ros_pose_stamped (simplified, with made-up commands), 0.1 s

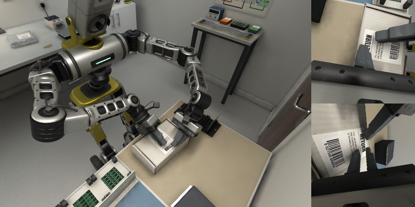R 505 -16 86, 78 12 -62, 61 10 79, 15. L 544 22 82, 1 -61 -80, -100 2 -2, 0. Base. Camera 747 -314 707, -48 50 -72, 70 71 3
right_pose: {position: {x: 0.5050, y: -0.0163, z: 0.0863}, orientation: {x: 0.585, y: 0.682, z: 0.331, w: 0.288}}
right_gripper: {position: 0.0147}
left_pose: {position: {x: 0.5438, y: 0.0222, z: 0.0817}, orientation: {x: 0.662, y: -0.678, z: 0.231, w: 0.221}}
left_gripper: {position: 0.0000}
base: {forward: 0.0000, left: 0.0000, turn_left: 0.000}

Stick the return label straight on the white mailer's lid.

right_pose: {position: {x: 0.4727, y: -0.0160, z: 0.0814}, orientation: {x: 0.583, y: 0.687, z: 0.329, w: 0.283}}
right_gripper: {position: 0.0161}
left_pose: {position: {x: 0.5442, y: 0.0230, z: 0.0792}, orientation: {x: 0.663, y: -0.678, z: 0.229, w: 0.220}}
base: {forward: -0.0002, left: 0.0000, turn_left: 0.000}
